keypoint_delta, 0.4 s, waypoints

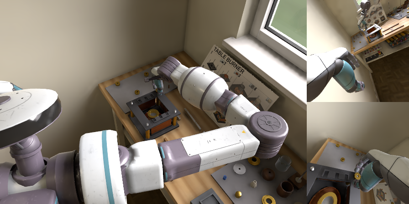R 22 964 942, 1 100 0, -21 0 98, 26, tips 21 35 152, 34 81 154, 8 81 154. L -578 845 717, 0 100 1, -75 1 -66, 58, tips 21 -19 153, 30 -97 154, 6 -97 155. Base. Camera 1100, 0 75 66, 100 0 0

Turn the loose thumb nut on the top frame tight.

R503499500522500510471499492t500499500i500501500m501502501 L499500500504500503497500497t500500500i501500500m500500499 B500500500
